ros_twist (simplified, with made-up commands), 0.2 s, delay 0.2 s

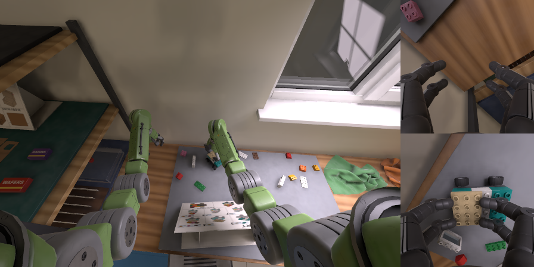R 571 -112 67, 0 -1 -100, -83 -55 1, 37, tips 18 -27 130, 18 26 130, -18 26 130, -18 -26 130. L 600 245 133, 3 3 -100, -67 75 0, 70, tips 19 43 145, 18 -43 145, -18 -42 145, -18 42 145. Base. Camera 109 -3 875, 61 -3 -79, -5 -100 0

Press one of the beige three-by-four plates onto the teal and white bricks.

right_twist: {linear: {x: -0.001, y: 0.001, z: 0.013}, angular: {x: 0.00, y: 0.00, z: 0.00}}
right_gripper: {position: 0.040}
right_thumb: {thumb_x: 0.000, thumb_y: -0.005, thumb_z: -0.001}
right_index: {index_x: 0.000, index_y: 0.000, index_z: 0.000}
right_middle: {middle_x: 0.000, middle_y: 0.000, middle_z: 0.000}
right_ring: {ring_x: 0.000, ring_y: -0.008, ring_z: 0.003}
left_twist: {linear: {x: 0.000, y: 0.000, z: 0.000}, angular: {x: 0.00, y: 0.00, z: 0.00}}
left_gripper: {position: 0.070}
left_thumb: {thumb_x: 0.000, thumb_y: 0.000, thumb_z: 0.000}
left_index: {index_x: 0.000, index_y: 0.000, index_z: 0.000}
left_middle: {middle_x: 0.000, middle_y: 0.000, middle_z: 0.000}
left_ring: {ring_x: 0.000, ring_y: 0.000, ring_z: 0.000}
cmd_vel: {linear: {x: 0.000, y: 0.000}, angular: {z: 0.00}}
